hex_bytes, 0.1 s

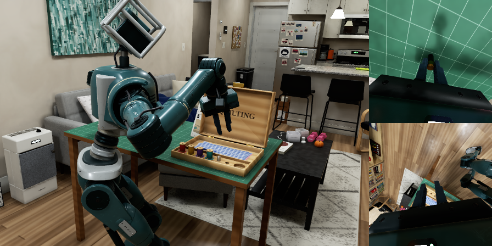R 138 295 912, 26 94 20, -94 30 -19, 22. L -393 548 1901, -3 100 2, -39 1 -92, 17. Base. Camera 594, 1 29 96, 100 -3 0

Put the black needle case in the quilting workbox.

800800800800800800CD788481A770800800800EBA800800800
